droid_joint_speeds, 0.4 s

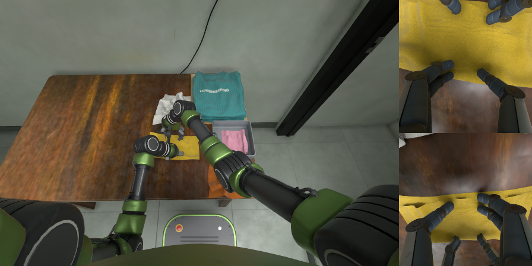R joints -30 31 54 37 -67 116, 561 134 19, -6 0 -100, -7 -100 1, 40, tips 0 -29 145, 12 28 147, -12 28 147. L joints -4 -10 107 36 -83 85, 459 142 21, 28 6 -96, -5 -100 -7, 40, tips 0 29 146, 12 -28 147, -12 -28 147. Torso joints 621. Base. Head 0 60. Camera 100 1 859, 50 0 -87, 0 -100 0

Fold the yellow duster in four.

[0.00, 0.01, -0.02, 0.00, 0.01, -0.01, 0.68, 0.000, 0.000, 0.000, 0.000, 0.000, 0.000, 0.000, 0.000, 0.000, 0.00, 0.00, -0.01, 0.00, 0.00, -0.01, 0.68, 0.000, 0.000, 0.000, 0.000, 0.000, 0.000, 0.000, 0.000, 0.000, 0.000, 0.000, 0.000, 0.000, 0.00, 0.00]
